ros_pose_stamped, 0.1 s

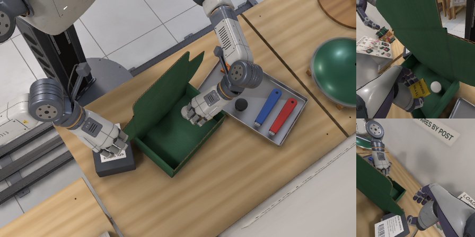R 422 -243 283, -1 17 -99, 100 8 0, 44, tips 15 18 124, 21 77 125, 4 76 125, -12 77 122, -28 79 109. L 546 11 123, -6 4 -100, 43 90 1, 40, tips 15 -18 124, 21 -73 125, 4 -73 125, -13 -73 121, -28 -70 109. Base. Camera 701 -423 1238, -16 31 -94, 82 57 5
right_pose: {position: {x: 0.4216, y: -0.2434, z: 0.2829}, orientation: {x: -0.677, y: -0.730, z: -0.060, w: 0.063}}
right_gripper: {position: 0.0436}
right_thumb: {thumb_x: 0.0152, thumb_y: 0.0178, thumb_z: 0.1242}
right_index: {index_x: 0.0210, index_y: 0.0766, index_z: 0.1252}
right_middle: {middle_x: 0.0041, middle_y: 0.0761, middle_z: 0.1252}
right_ring: {ring_x: -0.0124, ring_y: 0.0773, ring_z: 0.1218}
right_little: {little_x: -0.0276, little_y: 0.0785, little_z: 0.1093}
left_pose: {position: {x: 0.5456, y: 0.0111, z: 0.1233}, orientation: {x: -0.221, y: -0.975, z: -0.013, w: 0.035}}
left_gripper: {position: 0.0401}
left_thumb: {thumb_x: 0.0155, thumb_y: -0.0180, thumb_z: 0.1242}
left_index: {index_x: 0.0209, index_y: -0.0729, index_z: 0.1252}
left_middle: {middle_x: 0.0039, middle_y: -0.0734, middle_z: 0.1253}
left_ring: {ring_x: -0.0128, ring_y: -0.0734, ring_z: 0.1213}
left_little: {little_x: -0.0276, little_y: -0.0700, little_z: 0.1091}
base: {forward: 0.0000, left: 0.0000, turn_left: 0.000}

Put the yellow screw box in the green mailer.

right_pose: {position: {x: 0.4215, y: -0.2428, z: 0.2832}, orientation: {x: -0.677, y: -0.730, z: -0.060, w: 0.063}}
right_gripper: {position: 0.0439}
right_thumb: {thumb_x: 0.0153, thumb_y: 0.0175, thumb_z: 0.1242}
right_index: {index_x: 0.0209, index_y: 0.0767, index_z: 0.1252}
right_middle: {middle_x: 0.0041, middle_y: 0.0753, middle_z: 0.1254}
right_ring: {ring_x: -0.0125, ring_y: 0.0779, ring_z: 0.1217}
right_little: {little_x: -0.0270, little_y: 0.0791, little_z: 0.1095}
left_pose: {position: {x: 0.5476, y: -0.0037, z: 0.1133}, orientation: {x: -0.235, y: -0.972, z: -0.014, w: 0.030}}
left_gripper: {position: 0.0257}
left_thumb: {thumb_x: 0.0153, thumb_y: -0.0310, thumb_z: 0.1223}
left_index: {index_x: 0.0209, index_y: -0.0665, index_z: 0.1240}
left_middle: {middle_x: 0.0041, middle_y: -0.0692, middle_z: 0.1244}
left_ring: {ring_x: -0.0127, ring_y: -0.0713, ring_z: 0.1209}
left_little: {little_x: -0.0275, little_y: -0.0698, little_z: 0.1091}
base: {forward: 0.0000, left: -0.0001, turn_left: 0.000}
